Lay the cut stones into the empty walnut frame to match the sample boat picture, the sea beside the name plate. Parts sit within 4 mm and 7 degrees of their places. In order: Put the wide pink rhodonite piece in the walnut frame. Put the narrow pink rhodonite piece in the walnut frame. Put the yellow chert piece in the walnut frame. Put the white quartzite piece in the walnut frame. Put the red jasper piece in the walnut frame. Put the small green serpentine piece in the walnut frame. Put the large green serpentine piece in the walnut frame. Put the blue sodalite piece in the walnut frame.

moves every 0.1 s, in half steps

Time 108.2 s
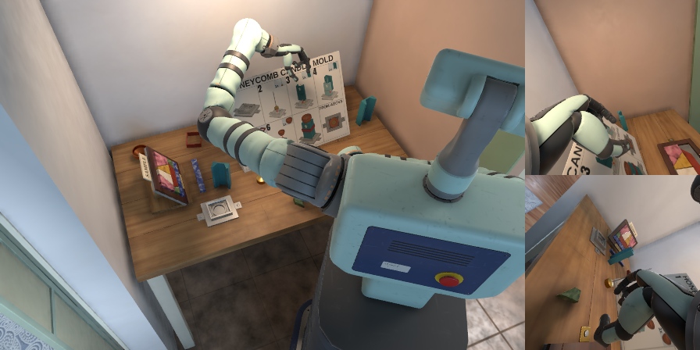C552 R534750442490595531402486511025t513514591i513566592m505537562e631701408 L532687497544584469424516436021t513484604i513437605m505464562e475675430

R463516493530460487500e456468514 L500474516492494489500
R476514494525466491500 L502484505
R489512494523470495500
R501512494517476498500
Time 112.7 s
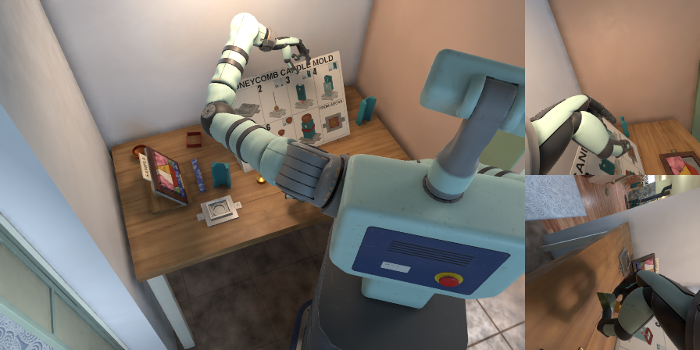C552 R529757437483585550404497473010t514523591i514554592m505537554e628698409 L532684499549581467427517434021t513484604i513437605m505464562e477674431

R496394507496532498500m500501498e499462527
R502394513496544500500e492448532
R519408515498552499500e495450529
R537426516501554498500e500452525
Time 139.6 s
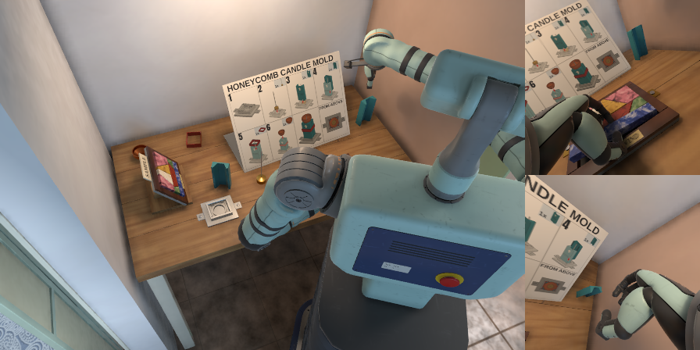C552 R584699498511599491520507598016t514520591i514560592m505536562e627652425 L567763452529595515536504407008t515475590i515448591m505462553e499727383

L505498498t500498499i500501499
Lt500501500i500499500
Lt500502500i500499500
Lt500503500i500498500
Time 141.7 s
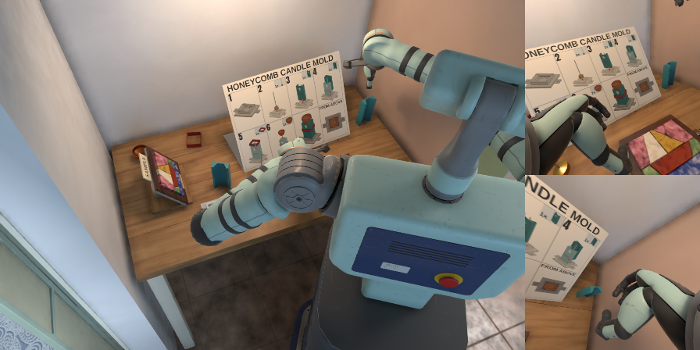C552 R584699498511599491520507598016t514520591i514560592m505536562e628652425 L538736459551584520536500407035t513493593i513428594m505463562e472711378

L468480505503500490500
L483488502
hold
hold
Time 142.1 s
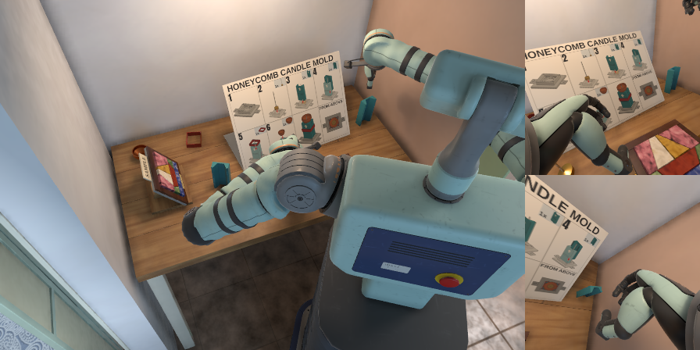C552 R584699498511599491520507598016t514520591i514560592m505536562e628652425 L535735459554582521536500407035t512493593i513428594m505463562e467706376

hold
hold
hold
hold
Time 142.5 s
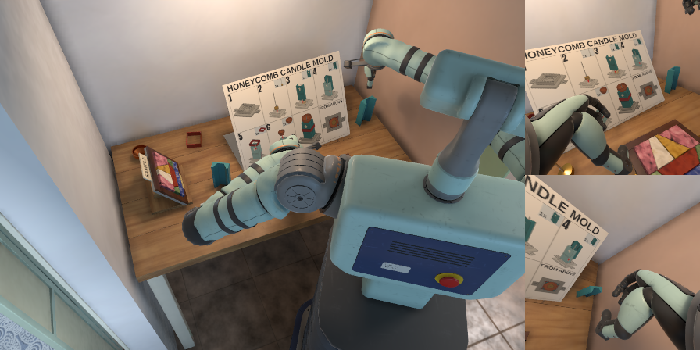C552 R584699498511599491520507598016t514520591i514560592m505536562e628652425 L535735459553582521536500407035t512493593i513428594m505463562e467707376

hold
hold
hold
hold
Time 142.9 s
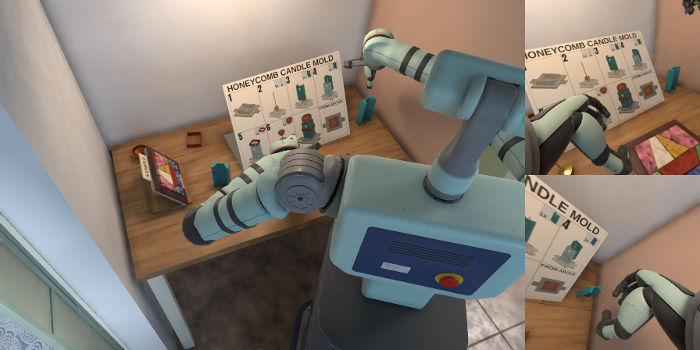C552 R584699498511599491520507598016t514520591i514560592m505536562e628652425 L535735459553582521536500407035t512493593i513428594m505463562e467707376

done
